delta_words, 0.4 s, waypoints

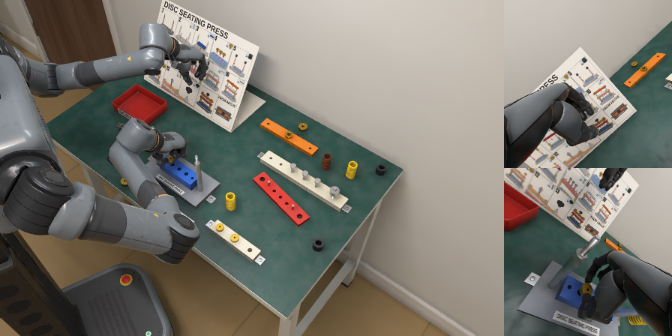R -240 1149 931, -1 100 -3, 73 3 68, 10, tips 17 25 108, 25 60 109, 6 45 66, -13 42 58. L -177 1018 1145, 1 100 0, -73 1 -69, 20, tips 17 -28 124, 25 -65 124, 6 -65 124, -13 -40 67. Base. Camera 1222, 0 79 62, 100 0 0

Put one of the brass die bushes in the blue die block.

R down 7 away 1 tipaway 0 close 3t501502499i500497499m500500500r500500500 L away 1 tipaway 0 open 1t500500500i500501500m500500500r500499500
